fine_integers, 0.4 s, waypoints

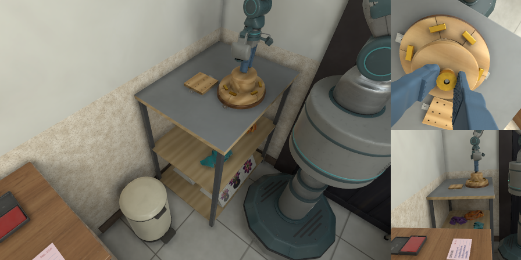R 435 119 137, -3 8 -100, -37 92 9, 27. Base. Camera -133 792 705, 54 -39 -75, -59 -81 0
43488,11902,13702,5948,-30643,-1308,2683,0,0,0

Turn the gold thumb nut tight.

44786,11793,13668,-8549,-30396,-1433,1884,35,-41,-1
